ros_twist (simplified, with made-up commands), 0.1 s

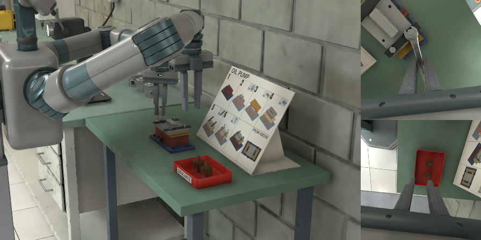R 479 -301 245, 1 0 -100, 100 0 1, 30. L 551 132 92, -4 0 -100, -85 53 4, 15. Camera -250 -1834 756, 39 87 -31, 91 -41 0

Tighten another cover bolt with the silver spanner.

right_twist: {linear: {x: 0.001, y: 0.003, z: 0.000}, angular: {x: 0.00, y: 0.00, z: 0.00}}
right_gripper: {position: 0.030}
left_twist: {linear: {x: 0.046, y: -0.035, z: 0.000}, angular: {x: 0.03, y: 0.00, z: -0.75}}
left_gripper: {position: 0.000}
